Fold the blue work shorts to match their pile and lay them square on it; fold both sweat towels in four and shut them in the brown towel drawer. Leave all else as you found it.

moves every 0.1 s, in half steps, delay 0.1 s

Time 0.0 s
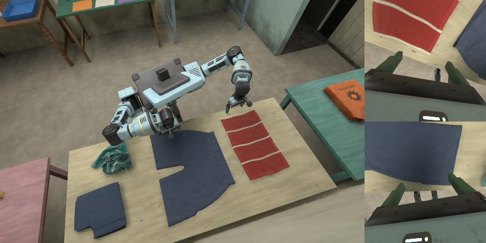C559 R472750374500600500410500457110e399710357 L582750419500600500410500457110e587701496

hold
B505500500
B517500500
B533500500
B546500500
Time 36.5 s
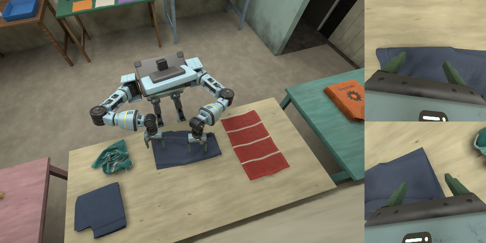C559 R446774362502592462400502499096e369717392 L516774355502592461400501498096e567733432

R539520518532504500500e545506483 L476520540534504500500
R537524520532504500505 L478526539534506500505
R531518516528504500500 L480518535530504500500
R525516512524504500500 L484514529524504500500
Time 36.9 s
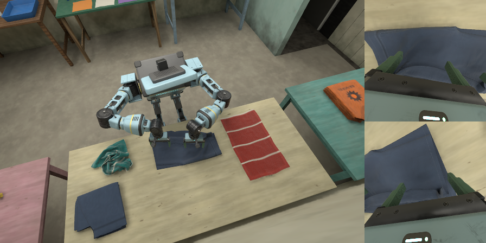C559 R455779367500599489400500502108e381720388 L510779364500599489400500503109e560734427

R519510509516504499500 L487510519516502499500
R510506505510502499500 L493506510510500499500
R504502502 L496502506
L500500502502500500500
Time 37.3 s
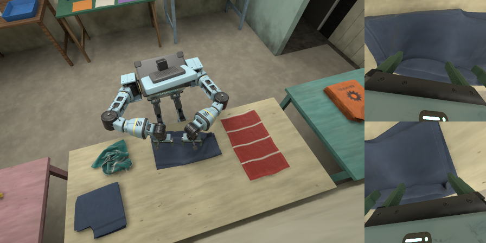C559 R458781369500600500400500505108e384722387 L508781368500600500400500504109e558735426

hold
hold
R500506502 L500506500
R500512502 L498512500500498500500
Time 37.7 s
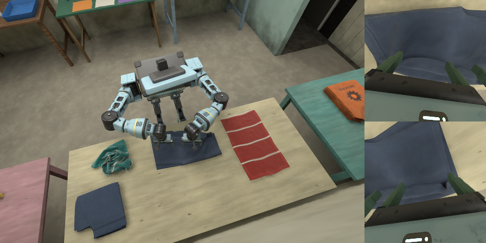C559 R458781369500600500400500504108e384722387 L508781368500600500400500504109e558735426

R500522504 L498522500500494500500
R500530506 L498530502498492500500
R500540508 L496542504498490500500
R501544510 L496546504500488500500e502518500
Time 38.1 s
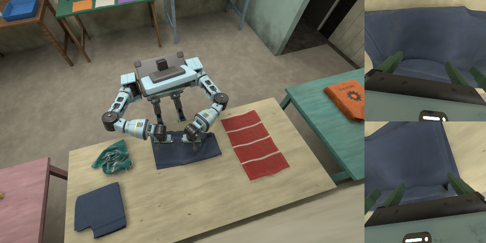C559 R459786370500600500400500505108e384725386 L507786369500600500400500500109e558739426

R501544510 L496544504500488500500e502516500
R500536508 L496534502500490500500
R500524506 L498524502500494500500
R500514504 L498514500
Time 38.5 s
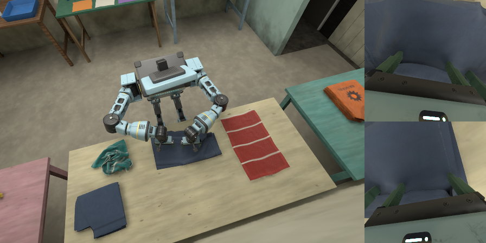C559 R459795372500600500400500505108e385729385 L507795369500600500400500492109e558742426

hold
L500502500
hold
hold
R500500500 L500500502500498500500
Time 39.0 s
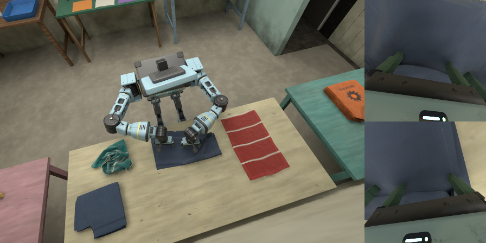C559 R459796372500600500400500505108e385729385 L506796369500600500400500491109e558742426

R500500504 L500500506
R500500508 L500500508
R499500510 L501500510
R499500512 L499500512
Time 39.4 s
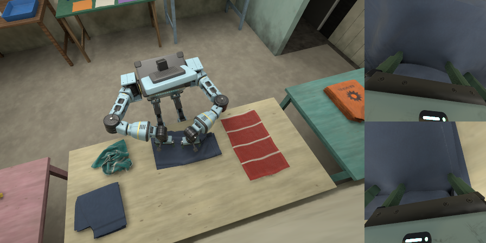C559 R459796373500600500400500505108e384729385 L506796371500600500400500490109e560742426

R499500512 L499500512
R501500510e498490502 L499500512
R501500510 L501500512
R501500512 L501500512
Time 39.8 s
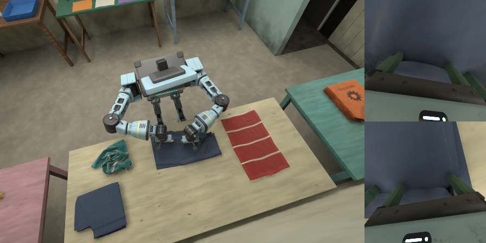C559 R459796376500600500400500505108e384728385 L506796374500600500400500490109e561742427

R499502512 L499500510
R499500510 L499500510
R499500512 L499500512
R501500512 L501500512
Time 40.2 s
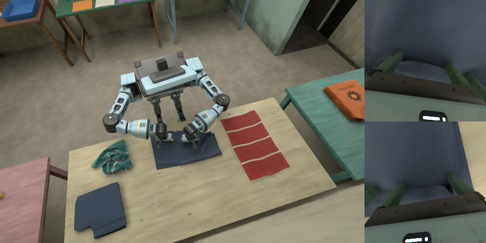C559 R458796378500600500400500505108e384727385 L506796376500600500400500490109e562743428

R501500510 L501500512
R499500512 L501500512
R499500512 L499500512
R499500512 L499498510
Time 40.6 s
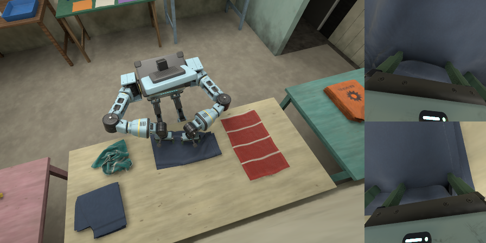C559 R458796381500600500400500505108e383727385 L506796379500600500400500490109e564743429

R501500510 L499498510
R501498510 L499500510
R499498512 L501500512
R499498512 L501498512
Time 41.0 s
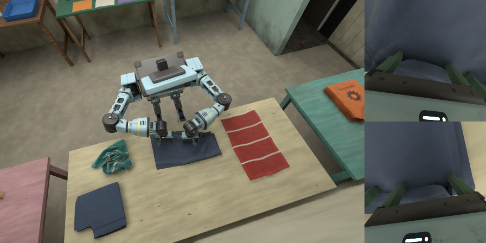C559 R458796383500600500400500504108e383727386 L506796381500600500400500490109e565743429

R499498512 L501498512
R501498512 L499498510
R501498510 L499498510
R501498510 L499498512
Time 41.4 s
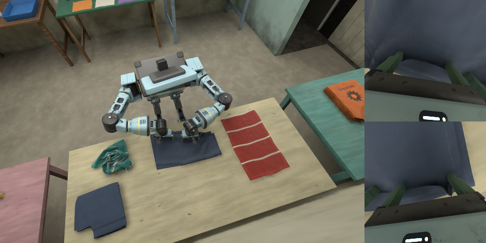C559 R458796386500600500400500505108e383727386 L506796383500600500400500490109e566743430

R499498512 L501498512
R499498512 L501498512
R499498512 L501498510
R501498510 L499498510e502492502
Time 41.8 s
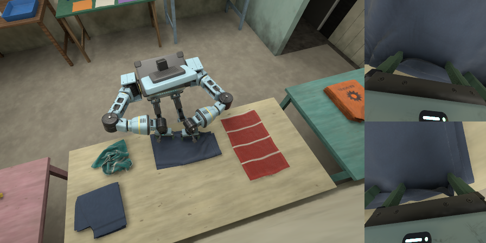C559 R458795388500600500400500505108e383726386 L506795386500600500400500490109e567743431

R501498510 L499498512
R499500512 L499500512
R499500512502498500500 L501502512
R501500512 L499500510
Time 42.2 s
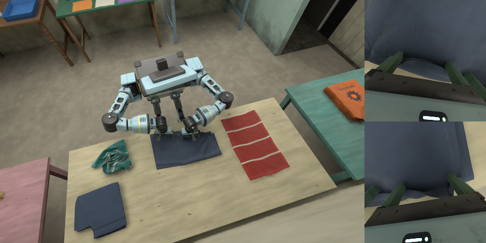C559 R458795390500600500400500504108e383726386 L505795388500600500400500490109e568742432

R501500512500500500500 L499498510
R499500512 L499500512
R499498510 L501500512
R501500510 L501500512
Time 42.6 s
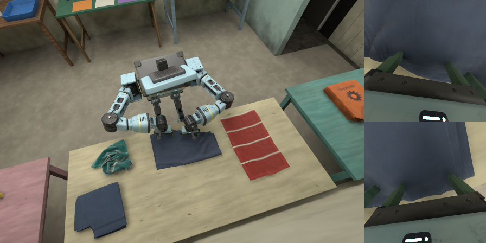C559 R458795393500600500400500504108e383726386 L505795391500600500400500490109e569742433

R501500512 L501500510
R499500512 L499500510
R499500512 L499500512
R499500512 L499500512
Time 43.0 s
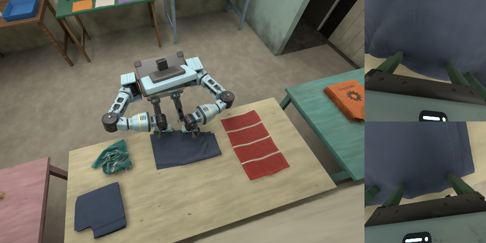C559 R457795395500600500400500504108e383726386 L505795393500600500400500490109e570742433

R501500512 L499500512
R501500510 L501500512
R499500510 L501500512
R499500512 L499500510
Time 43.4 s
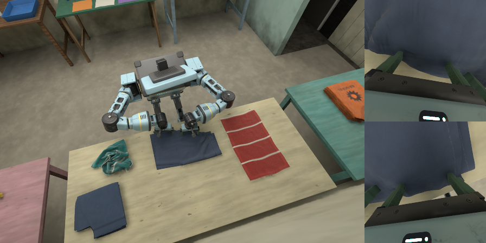C559 R457795398500600500400500504108e383726386 L505795396500600500400500490109e571742434

R499500512e504490502 L499500510
R501500512 L501500512
R501500512 L501500512
R499500512 L499500510
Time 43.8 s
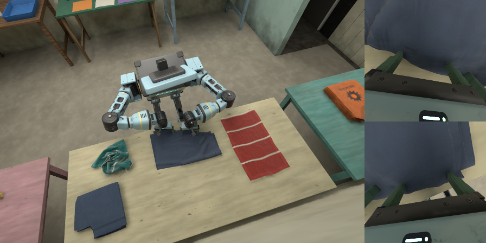C559 R457795400500600500400500504108e384724386 L505795398500600500400500490109e572742435

R499500510 L499500510
R499500510 L501500510
R501500510 L501500510
L500500506500498502500
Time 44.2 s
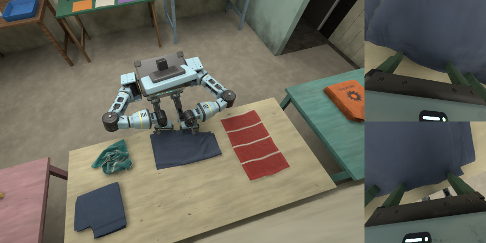C559 R457795403500600500400500504108e384724386 L505795401500600500400500490109e573742436

hold
L500500500500500500500
hold
hold
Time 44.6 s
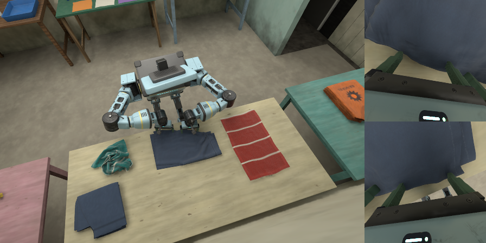C559 R457795403500600500400500504108e385724386 L505795401500600500401500490109e573743436

R500490500 L500490498
R500476500 L502478496
R500458500 L503458488
R500442500500500500492 L505442480500500500491e494464496
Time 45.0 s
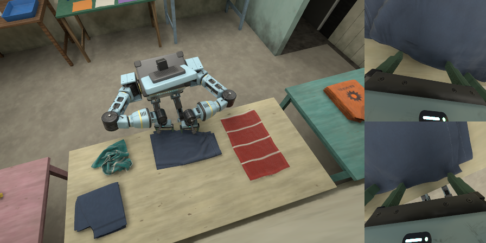C559 R457790403500600500400500504108e384722387 L505790400500600500401500490109e573740436

R504446498494492502500 L502446472504496504500
R514462495488482503485 L502462466506490506486
R532476492484476505500 L499476456508486507500
R550482491482474505489e564472502 L497482446511484509489
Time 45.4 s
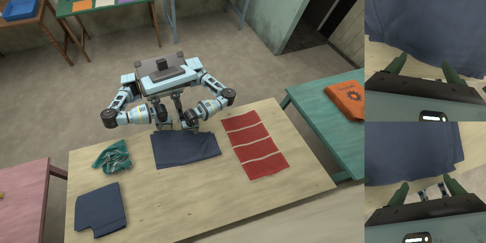C559 R459781402499600494400499496089e385717388 L506781393497600503401497485089e571736434

R569484488482474505500e580474503 L492484438511484511500
R585486487482474505490e595480506 L488488431509484509490
R595492486482474505500e603490510 L485492427507486510500
R599494486482476505497e601492516 L483494427507488510497
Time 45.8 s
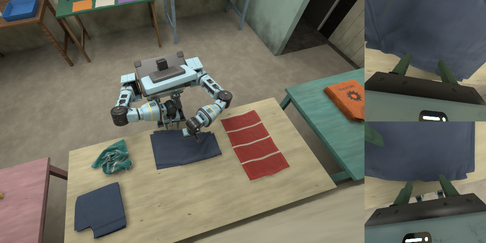C559 R475778400497598481403492477068e402712388 L504778379488599510404491473068e564736429

R582496491486482503500 L488498443506490506500
R554498495492488500500 L492498460504492502500
R526500496 L495498480500496502500
R508500498 L498500492
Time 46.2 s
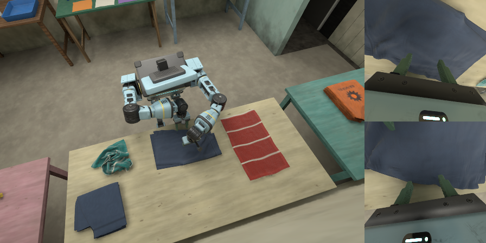C559 R491777398498596472407488466065e420712392 L502777368483598513407488466065e553736424

hold
R500500500
hold
B500502500
B501506499
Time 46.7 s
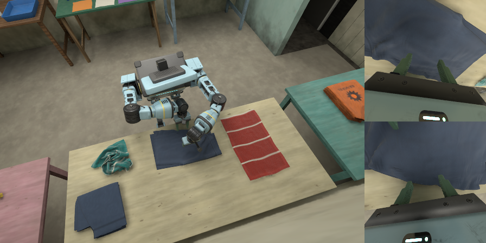C559 R491777398498596472407488466065e420712392 L502777368483598512407488466065e554736424

B503511498
B505515497
B507520496
B508524495
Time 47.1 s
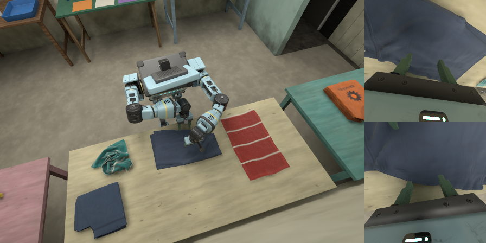C559 R495777397498596472406488467065e424712392 L506777367483598512406488467065e557736423

B509528495
B509531494
B510533493
B511535493
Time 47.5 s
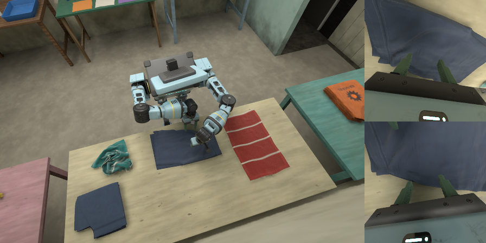C559 R507777396497596472406488468065e434712392 L517777366483598513406488468065e568736421

B512536493
B512537493
B511537493
B511536493
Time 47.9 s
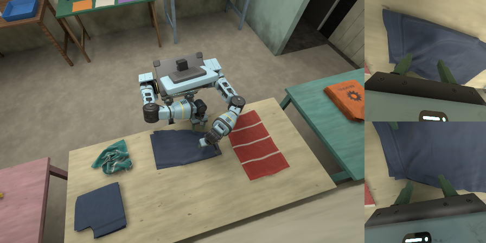C559 R523777394497596472405488470065e452712392 L533777364483598513405488471065e587736417

B511535493
B511533494
B510531494
B509528495
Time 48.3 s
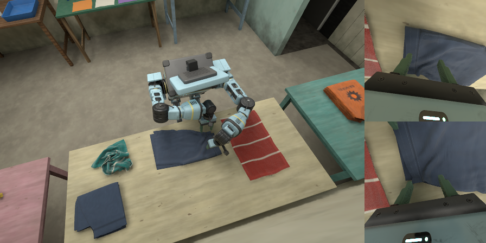C559 R536777392496596472405488472065e465712391 L545777361484598514405488473065e601736414

B507524495
B506520496
B505516497
L498500500 B503511498
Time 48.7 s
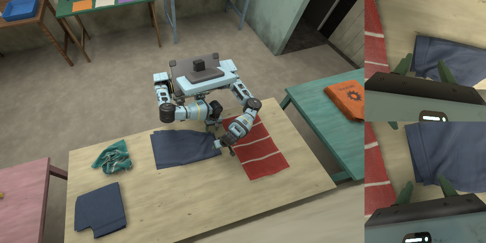C559 R545777391496596472404488474065e473712391 L553777360484598514404488474065e609736412

B502506499
hold
hold
hold
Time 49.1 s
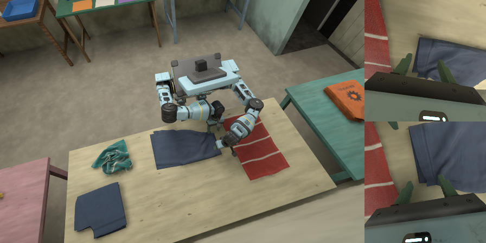C559 R546777390496596472404488474065e475712390 L554777360484598514404488474065e610736411

hold
hold
R500506500 L500506500
R500512500 L500514500500500500497
R498524500 L500526500
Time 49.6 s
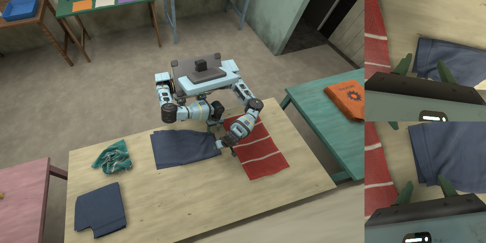C559 R546778391496596472404488474065e475712390 L554779360484598514404488474062e610737411

R498536498 L498536500500500500497
R498548496 L498546502
R498554498 L498552502500498500497
R498550500 L498550500
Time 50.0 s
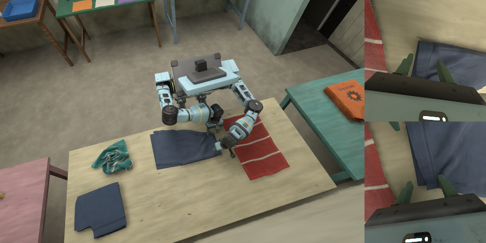C559 R545788390496596473404488474065e476717388 L554788360484598514404488473056e611742411

R500540498498498500500 L498542500
R500528500 L498528502
R500516500 L498518502
R498508500
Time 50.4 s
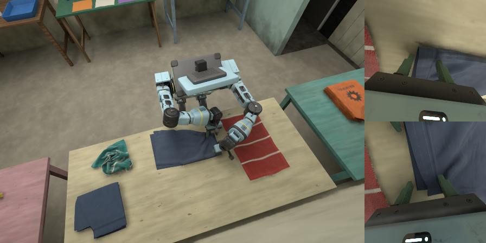C559 R545795390496596472404488473065e477721388 L553795360484598514404488473056e611746411

L500502500
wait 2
L500502500
R500504498 L500504500
R502506498 L500506500
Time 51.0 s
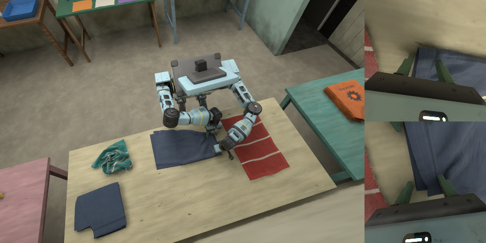C559 R545795390496596472404488473065e476721388 L553795360484598514404488473056e611746411

R502506498 L500506502
R500506500 L500506502
R500506500 L500506502
R500506500 L500508502
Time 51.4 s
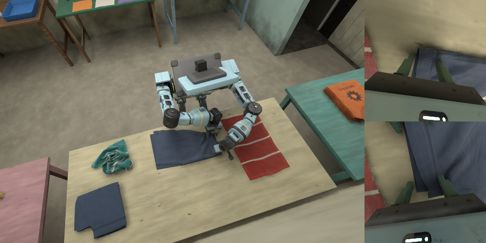C559 R545796390496596472404488473065e477722387 L553797361484598514404488473056e612747412

L500508500
L500508500
hold
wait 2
R500508500
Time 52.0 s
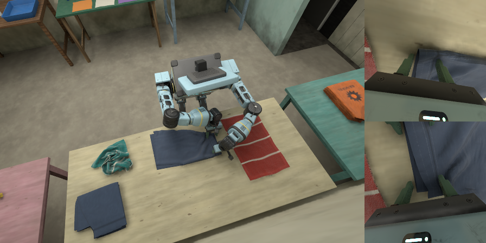C559 R545796390496596472404488473065e476722387 L553797361484598513404488473056e612747412

R500508500502500498500 L500508500502502498500
R500508500504500496500 L500510500
R500508500504500496500 L500510500502500496500
R500506500502500498494 L498508500502500496494
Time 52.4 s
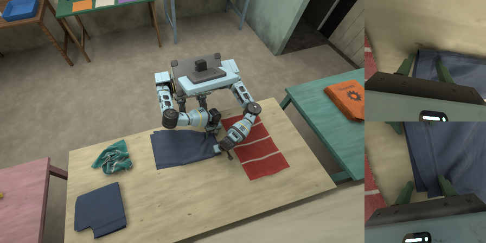C559 R545797390499596473404492473065e474723387 L553797361487598514404491473056e610747411

R498506498 L496508498
R496506498500500500494 L498508498500500500492
R494506496 L496508500
R494506496500500502490 L496508500500500500496
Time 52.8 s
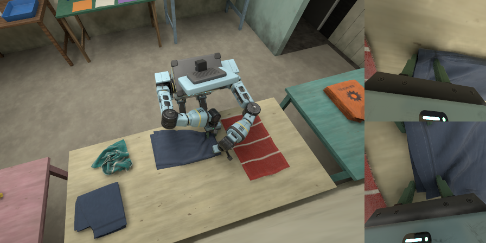C559 R545797389500596473404493473053e474723387 L552797361487598514404491474043e609747411

R494508498500500502490 L494508498
R498508498500500500496 L496510498502500500494
R496508498500500502500 L494510498
R496508498500500502493 L496510498500500500496
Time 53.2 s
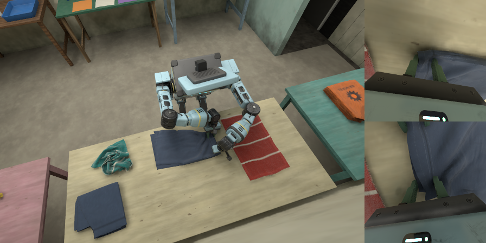C559 R544797389499596473404491473040e473723387 L551797360486598514404490473033e609747411

R494508498 L494510498500500502500
R496508498500500502494 L496508498500500502494
R496508498 L494510498
R496508498500500502493 L496510498500500500495
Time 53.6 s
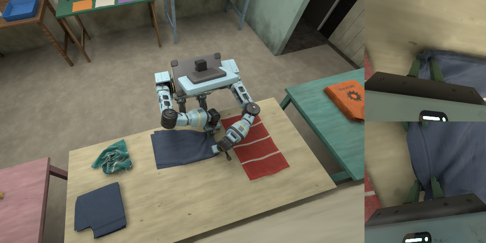C559 R543797389497596472404489473028e474722387 L550797360485598513404489474024e608747411

L494508498500500502500
R496508498502500502494 L494510498500500502492
L494510498500500502500
R496508498500500502494 L494510496500500504495
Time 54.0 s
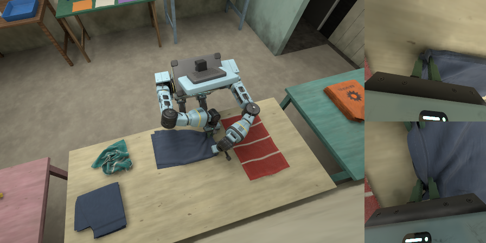C559 R542797388495596472404488473016e474722387 L549797360483598513404487474015e608747411

R496508498500500504500 L494508496
R496508500500500504494 L496510496500500504494
R496508500500500504500 L496510496498500504494
R496508500500500504500 L498512496
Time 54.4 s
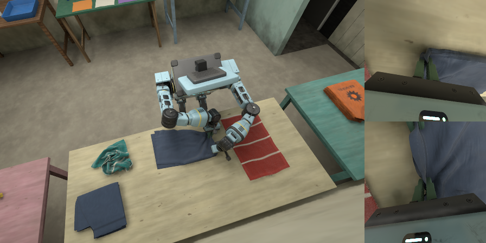C559 R541797388493595471405485474008e474722387 L548797360480597513405484474008e609748411

R498508502500500506500 L498510494498500504500
hold
R498510502
L500510496
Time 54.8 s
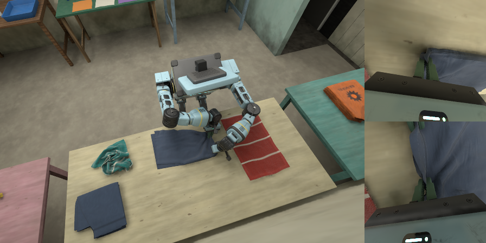C559 R541797388490595470405482474008e476721387 L548796360478597513405482474007e609748411

hold
hold
R498508502 L500508496
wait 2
R496504500 L500506496500498498500
R494498500502498498500 L496500494
R490488499504498496500 L492490495500498496500
R488478497504500494500 L488480495500498492500
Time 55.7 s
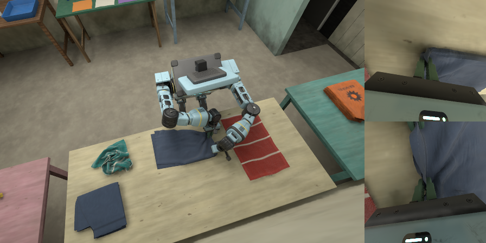C559 R540795388492595471405484473007e473721387 L547795359480597513405483474006e608747410

R484468495504500494500 L484470493499498490500
R482464493503500492500 L480464495501498492500
R478462493503500492500 L480464493501498492500
R478464493502500494500 L478466493501500492500
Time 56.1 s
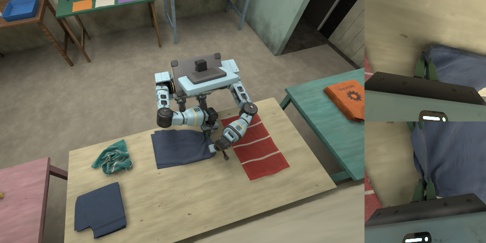C559 R536788387497596473404490473007e465718387 L543788358486598514404490472006e601742408

R475466492502500494500 L476464494502500494500
R475466492503500492500 L474464494502500494500
R473466492503500492500 L472466494501500492500
R471468492502500494500 L472468494501500492500
